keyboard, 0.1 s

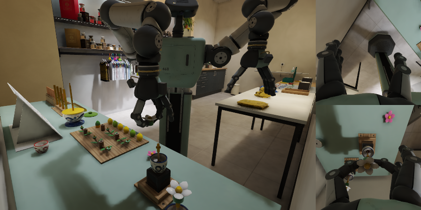R -19 189 457, 4 100 4, 63 -5 77, 15, tips 0 -20 129, 23 78 145, 0 13 131, -23 78 145. L 353 107 613, 0 100 0, -99 0 15, 126, tips 0 76 145, 23 -74 147, 0 -74 147, -23 -74 147. Base. Camera 412, 0 27 96, 100 -2 0

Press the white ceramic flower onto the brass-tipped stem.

R> x15 B 2 -2 1.3
